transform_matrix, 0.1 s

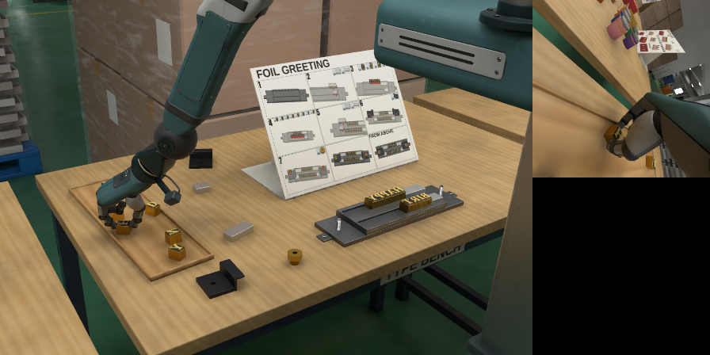R 567 402 877, 32 -15 -93, 44 90 0, 12, tips 15 27 124, 15 65 126, 6 44 73. Base. Camera -409 705 1450, 76 -49 -43, -54 -84 1
matrix: -0.840 0.435 0.323 0.567 0.407 0.900 -0.154 0.402 -0.358 0.002 -0.934 0.877; gripper: 0.012; thumb: 0.015 0.027 0.124; index: 0.015 0.065 0.126; middle: 0.006 0.044 0.073
base: 0.000 0.000 0.000

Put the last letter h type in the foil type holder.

matrix: -0.843 0.379 0.380 0.567 0.347 0.925 -0.153 0.401 -0.410 0.003 -0.912 0.877; gripper: 0.009; thumb: 0.015 0.029 0.124; index: 0.015 0.063 0.125
base: 0.000 0.000 -0.001
